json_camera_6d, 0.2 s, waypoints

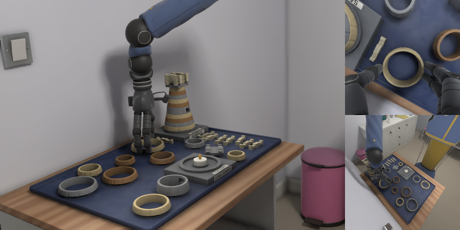R -84 86 1498, 7 96 27, -13 28 -95, 101, tips 0 -61 177, 15 62 178, -15 62 178. Base. Camera 515, -7 -96 -27
{"arm": {"position": [-0.084, 0.086, 1.498], "rotation": [0.990, -0.032, -0.140, -0.126, 0.276, -0.953], "gripper": 0.101, "thumb": [0.000, -0.061, 0.177], "index": [0.015, 0.062, 0.178], "middle": [-0.015, 0.062, 0.178]}, "base": [0.000, 0.000, 0.000]}

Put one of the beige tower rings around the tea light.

{"arm": {"position": [-0.068, 0.065, 1.468], "rotation": [0.990, -0.030, -0.141, -0.127, 0.280, -0.951], "gripper": 0.086, "thumb": [0.000, -0.052, 0.177], "index": [0.015, 0.056, 0.178], "middle": [-0.015, 0.054, 0.178]}, "base": [0.001, 0.000, -0.001]}
